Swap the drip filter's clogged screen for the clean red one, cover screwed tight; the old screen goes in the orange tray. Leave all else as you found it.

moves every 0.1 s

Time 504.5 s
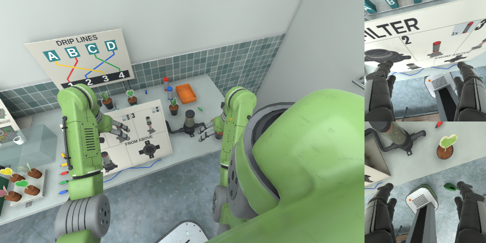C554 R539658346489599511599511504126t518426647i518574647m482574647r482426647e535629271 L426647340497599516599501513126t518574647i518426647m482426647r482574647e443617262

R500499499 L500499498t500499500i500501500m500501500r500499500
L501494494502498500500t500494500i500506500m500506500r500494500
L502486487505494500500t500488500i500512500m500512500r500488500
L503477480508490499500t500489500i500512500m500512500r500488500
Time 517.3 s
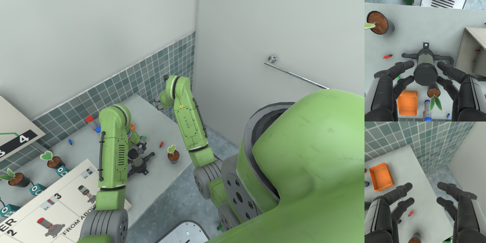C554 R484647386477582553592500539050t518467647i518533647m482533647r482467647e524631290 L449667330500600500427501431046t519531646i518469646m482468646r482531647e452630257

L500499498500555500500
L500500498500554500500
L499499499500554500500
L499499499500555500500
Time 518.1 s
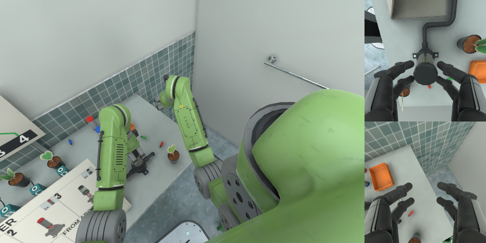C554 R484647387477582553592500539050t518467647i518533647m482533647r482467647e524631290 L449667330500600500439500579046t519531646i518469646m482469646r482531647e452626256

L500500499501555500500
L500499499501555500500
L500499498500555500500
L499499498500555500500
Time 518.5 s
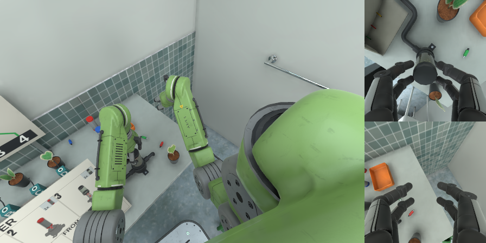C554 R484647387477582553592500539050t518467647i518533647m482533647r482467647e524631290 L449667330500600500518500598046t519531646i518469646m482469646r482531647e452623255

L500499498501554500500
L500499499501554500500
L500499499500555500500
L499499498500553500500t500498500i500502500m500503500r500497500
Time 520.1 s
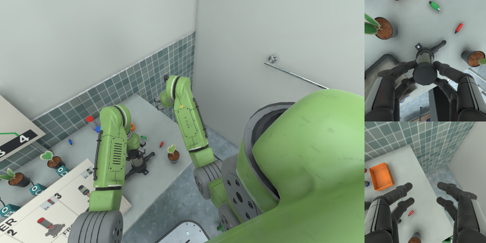C554 R484647386477582553592500539050t518467647i518533647m482533647r482467647e525631290 L449667330500600500599500517030t519523645i518476645m482478645r482521645e452619254

hold
hold
L500498499500488500500
L500498499500475500500
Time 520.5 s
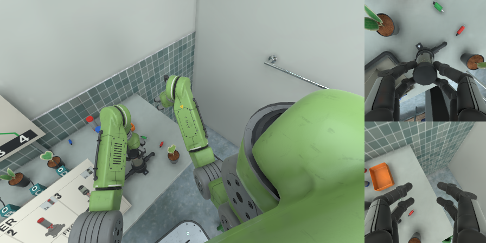C554 R484647386477582553592500539050t518467647i518533647m482533647r482467647e525631290 L449667330500600500596500529030t519523645i518476645m482478645r482521645e452619254

L500498499500461500500t499481492i500532486m500529487r500471487
L500498499500450500500t499485495i500527490m500523491r500477491
L500498499500446500500t499482493i500530487m500527488r500473488
L500498499500445500500t499479491i500534484m500530486r500469485
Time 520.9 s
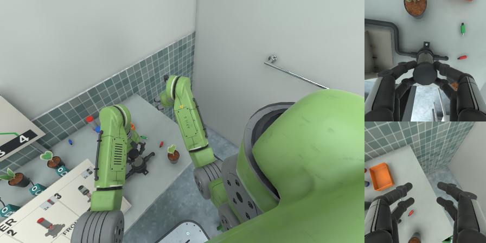C554 R484647386477582553592500539050t518467647i518533647m482533647r482467647e524631290 L449667330500600500551500586031t519523645i518476646m482478645r482522645e452622254

L500498500500445500500t499478490i500535483m500532485r500468484
L500498499500445500500
L500498499500445500500t499478491
L500498499500445500500
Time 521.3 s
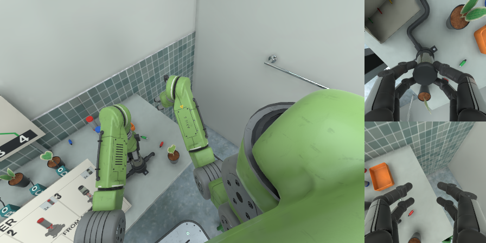C554 R484647386477582553592500539050t518467647i518533647m482533647r482467647e525631290 L449667330500600500470500595031t519523645i518476645m482478645r482521645e452624255

L500498499500445500500
L500498499500446500500
L500498499500446500500
L500498499500445500500
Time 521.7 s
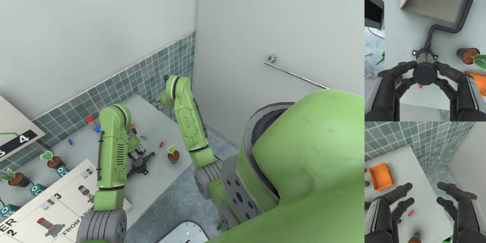C554 R484647386477582553592500539050t518467647i518533647m482533647r482467647e525631290 L449667330500600500409500542031t519523645i518476645m482478645r482521645e452627256

L500498499500445500500
L500498498500445500500
L500498498500445500500
L500498498500445500500
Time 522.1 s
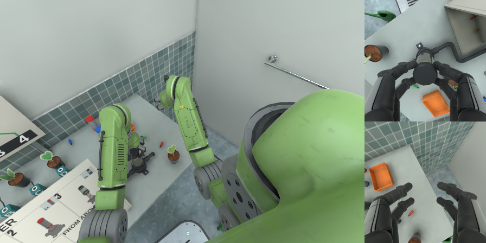C554 R484647386477582553592500539050t518467647i518533647m482533647r482467647e525631289 L449667330500600500408500461031t519523645i518476645m482478645r482522645e452629256

R500498498 L500498498500445500500
L500498498501445500500
L501498498501445500500
L501498499500445499500t499483494i500527489m500524490r500475490
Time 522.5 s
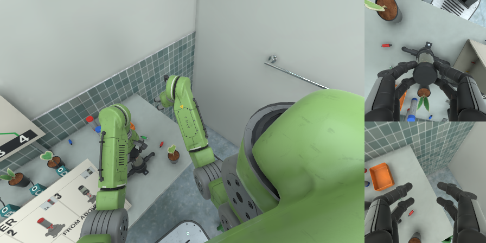C554 R484646386477582553592500539050t518467647i518533647m482533647r482467647e525631290 L448667330500600500467500406031t519523645i518476645m482478645r482522645e452630257

L501498499500445499500t500494498i500510497m500509497r500491497
L501498498500447500500t500501500i500499500m500499500r500501500
L501498499500457500500t500501500i500499500m500499500
L501499499500471500500t500501500i500499500m500499500r500501500
